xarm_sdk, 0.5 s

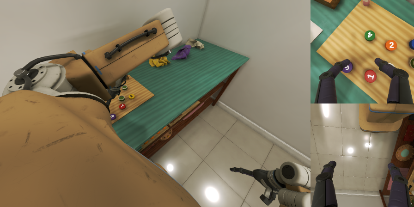R 407 -199 -23, 0 0 -100, 0 100 0, 126, tips 0 -74 146, 0 74 147. L 152 551 86, -28 34 -90, 76 64 0, 62, tips 0 39 146, 0 -39 146. Base. Head 48 51. Camera 70 58 597, 42 47 -78, 74 -67 0
right.set_servo_cartesian([407.3, -199.4, -23.2, -179.9, -0.1, -180.0])
right.set_gripper_position(850)
right.move_thumb(0.0, -74.4, 146.1)
right.move_index(0.0, 73.6, 146.7)
left.set_servo_cartesian([151.5, 551.5, 86.1, 179.8, -26.4, 130.2])
left.set_gripper_position(415)
left.move_thumb(0.0, 39.4, 145.7)
left.move_index(0.0, -38.8, 146.4)
base.move(0.0, 0.0, 0.0)
head.move(48.0, 51.0)

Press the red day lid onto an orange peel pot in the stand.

right.set_servo_cartesian([407.4, -199.9, -23.7, -179.9, -0.1, -180.0])
left.set_servo_cartesian([205.8, 526.4, 65.2, 180.1, -28.3, 124.1])
left.set_gripper_position(419)
left.move_thumb(0.0, 39.3, 145.8)
left.move_index(0.0, -39.1, 146.4)
base.move(0.0, 0.1, 0.0)
head.move(47.9, 51.0)
